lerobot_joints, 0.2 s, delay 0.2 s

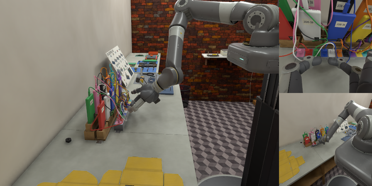R joints 51 78 40 123 30 -73 55, 627 -93 877, 74 -19 -64, -19 -98 6, 16, tips 0 -23 160, 30 125 157, 0 17 160, -30 125 157. Torso joints 919. Base. Camera 583 951 1338, -1 -94 -34, -100 1 -1
{"j1.pos": 50.7, "j2.pos": 78.3, "j3.pos": 40.4, "j4.pos": 123.2, "j5.pos": 29.6, "j6.pos": -72.8, "j7.pos": 55.5, "grip.pos": 11, "thumb_x.pos": 0.0, "thumb_y.pos": -22.7, "thumb_z.pos": 160.0, "index_x.pos": 30.3, "index_y.pos": 124.6, "index_z.pos": 157.1, "middle_x.pos": 0.0, "middle_y.pos": 16.7, "middle_z.pos": 159.9, "ring_x.pos": -30.3, "ring_y.pos": 125.0, "ring_z.pos": 156.7, "t1.pos": 918.8, "forward.pos": 0.0, "left.pos": 0.0, "turn_left.pos": 0.0}

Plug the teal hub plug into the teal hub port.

{"j1.pos": 53.2, "j2.pos": 77.6, "j3.pos": 39.9, "j4.pos": 130.1, "j5.pos": 29.6, "j6.pos": -78.8, "j7.pos": 58.3, "grip.pos": 8, "thumb_x.pos": 0.0, "thumb_y.pos": -19.2, "thumb_z.pos": 158.4, "index_x.pos": 30.3, "index_y.pos": 124.9, "index_z.pos": 157.2, "middle_x.pos": 0.0, "middle_y.pos": 16.3, "middle_z.pos": 160.3, "ring_x.pos": -30.3, "ring_y.pos": 124.3, "ring_z.pos": 156.5, "t1.pos": 918.8, "forward.pos": 0.0, "left.pos": 0.0, "turn_left.pos": 0.0}
